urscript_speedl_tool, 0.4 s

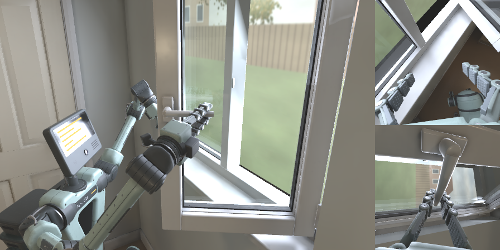R 44 197 656, 50 -24 83, -1 -96 -28, 16. L -54 419 1075, 59 79 -15, -25 0 -97, 116. Camera 1686, 0 33 94, 100 0 0

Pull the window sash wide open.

speedl(in_tool([-0.019, 0.011, -0.030, 0.02, 0.10, 0.02]), a=5) # right
rq_move(255) # right
speedl(in_tool([0.000, 0.000, 0.000, 0.00, 0.00, 0.00]), a=5) # left
rq_move(0) # left
